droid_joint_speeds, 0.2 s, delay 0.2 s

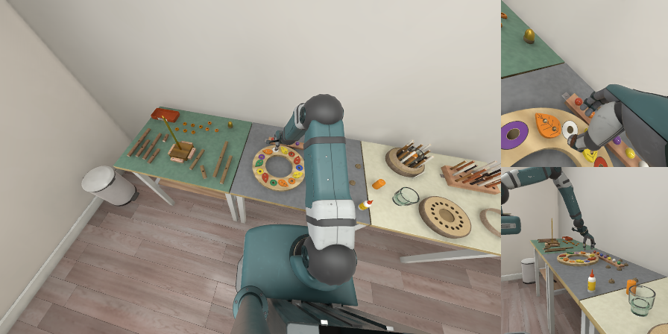R joints -5 57 96 -12 8, 675 74 71, 2 8 -100, 100 -2 2, 51, tips 15 15 125, 23 83 126, 6 80 125. Torso joints 715. Base. Camera 9 178 873, 53 4 -85, 7 -100 0

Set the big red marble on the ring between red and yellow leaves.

[-0.03, 0.34, -0.75, 0.47, -0.18, 0.60, 0.000, 0.007, 0.000, 0.000, -0.005, 0.000, 0.000, -0.008, 0.000, 0.000, 0.000, 0.000, 0.00]
